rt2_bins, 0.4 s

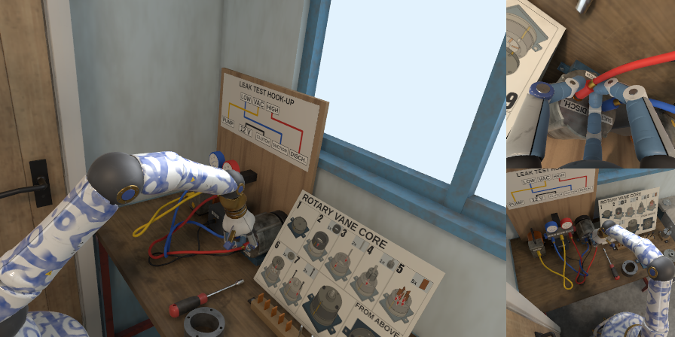R 661 -87 886, 36 2 -93, 6 100 5, 9, tips 0 -16 146, 7 9 144, -3 10 142. Base. Camera -35 -638 1536, 72 56 -41, 65 -75 10

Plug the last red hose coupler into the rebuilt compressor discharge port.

0 135 127 128 128 131 127 203 128 128 128 128 128 128 128 128 128 128 128 128
